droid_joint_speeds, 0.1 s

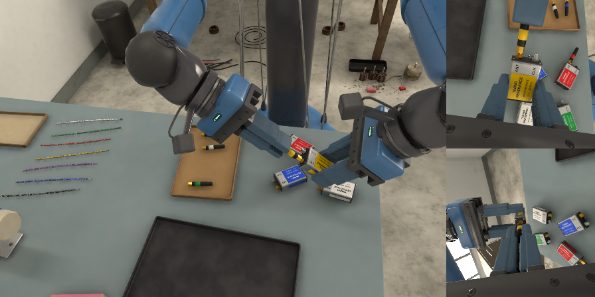R joints -4 15 85 50 -85 -167, 558 -10 157, 14 78 -61, -3 -61 -79, 7. L joints -2 25 68 38 -98 85, 562 63 107, -11 -60 -79, -98 18 0, 34. Torso joints 751. Camera 875 -1 542, -61 -19 -77, -15 98 -12

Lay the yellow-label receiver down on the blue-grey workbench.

[-0.03, 0.01, -0.02, -0.03, 0.04, 0.32, 0.76, 0.00, 0.00, -0.01, 0.00, 0.00, 0.00, 1.00, 0.000]
